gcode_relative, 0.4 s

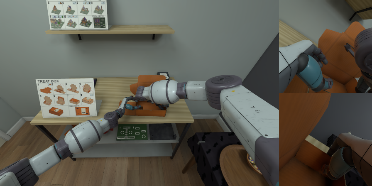R 715 -207 51, 1 -33 -94, 1 -94 33, 0, tips 21 45 151, 24 73 153, 9 55 79. L 736 6 85, 33 -89 -31, -94 -30 -14, 49, tips 23 -23 153, 30 -93 155, 6 -92 155. Base. Camera 125 -1 707, 76 -1 -65, -1 -100 0

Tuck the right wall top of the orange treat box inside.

T1 G91 G1 X-0.4 Y0.4 Z-5.5
T1 M100 (thumb) -1.1 -7.6 3.1
T1 M100 (index) -2.0 8.0 4.6
T2 G91 G1 X-0.2 Y-0.3 Z4.1 A0.0 B0.0 C0.0 S59.3
T2 M100 (middle) -0.5 -1.7 -0.5
